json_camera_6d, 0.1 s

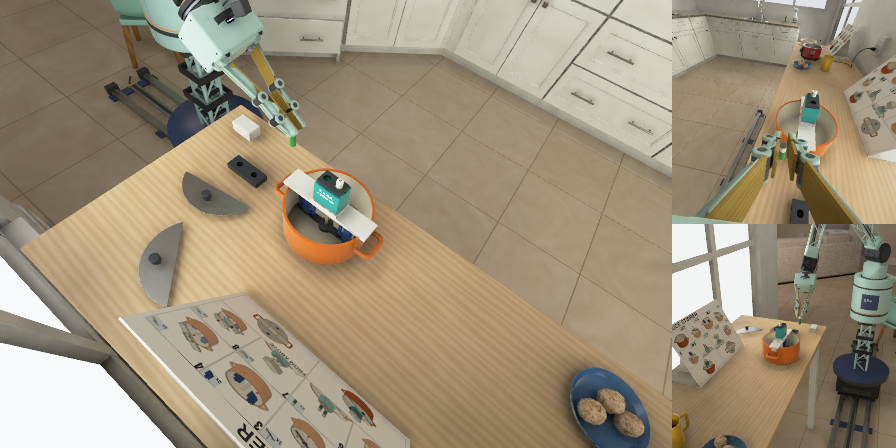R -95 -212 677, 57 71 42, -54 71 -45, 12. Base. Camera 1539, 12 -49 -86
{"arm": {"position": [-0.095, -0.212, 0.677], "rotation": [0.619, -0.031, -0.785, -0.542, 0.707, -0.455], "gripper": 0.012}, "base": [0.000, 0.000, 0.000]}

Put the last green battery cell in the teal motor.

{"arm": {"position": [-0.070, -0.198, 0.628], "rotation": [0.602, -0.026, -0.798, -0.571, 0.685, -0.453], "gripper": 0.000}, "base": [0.000, 0.000, 0.000]}
